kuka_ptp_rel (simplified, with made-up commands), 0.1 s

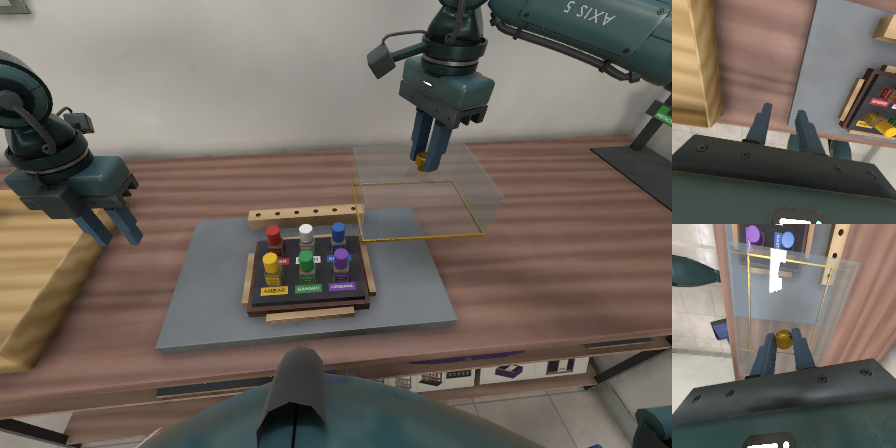R joints 103 40 -85 95 -78 102 128, 467 -176 239, -1 1 -100, 95 32 -1, 23. L joints 94 61 -86 110 -86 96 -134, 430 277 160, 1 0 -100, -6 -100 0, 34. Torso joints 346. Base. Camera 110 -9 476, 70 -7 -71, -10 -99 0

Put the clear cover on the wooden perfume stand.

R: PTP_REL {A1 0.08, A2 -3.20, A3 0.15, A4 -0.29, A5 0.36, A6 -0.44, A7 2.93}
R: GRIP(0.0)
